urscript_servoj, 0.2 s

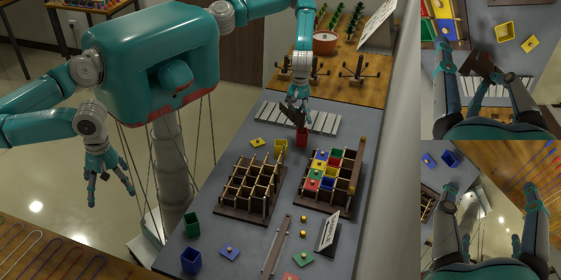R joints 34 86 -23 128 -85 98 26, 328 -384 330, -1 -1 -100, -91 -41 1, 126, tips 0 -73 123, 72 0 123, 0 72 123, -72 0 123. L joints 73 89 -98 125 -99 61 -56, 330 392 193, -1 3 -100, -32 -95 -2, 0, tips 0 5 122, 85 0 118, 0 -6 123, -76 0 121. Torso joints 531. Base. Camera 1079 -621 1045, -62 48 -62, 65 76 -5
servoj([0.5958, 1.5035, -0.4017, 2.2367, -1.4800, 1.7154, 0.4460]) # right
rq_move(0) # right
set_thumb([0.000, -0.073, 0.123]) # right
set_index([0.072, 0.000, 0.123]) # right
set_middle([0.000, 0.072, 0.123]) # right
set_ring([-0.072, 0.000, 0.123]) # right
servoj([1.2739, 1.5457, -1.7129, 2.1836, -1.7249, 1.0648, -0.9688]) # left
rq_move(255) # left
set_thumb([0.000, 0.005, 0.122]) # left
set_index([0.085, 0.000, 0.118]) # left
set_middle([0.000, -0.006, 0.123]) # left
set_ring([-0.076, 0.000, 0.121]) # left
set_torso([0.531])
set_base([0.000, 0.000, 0.0000])

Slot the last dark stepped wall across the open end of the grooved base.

servoj([0.5952, 1.5039, -0.4015, 2.2362, -1.4798, 1.7148, 0.4452]) # right
servoj([1.3078, 1.4283, -1.6570, 2.2113, -1.7119, 1.1416, -0.5794]) # left
rq_move(254) # left
set_thumb([0.000, -0.023, 0.097]) # left
set_index([0.086, 0.000, 0.117]) # left
set_middle([0.000, 0.031, 0.082]) # left
set_ring([-0.076, 0.000, 0.122]) # left
set_base([0.000, 0.000, 0.0003])
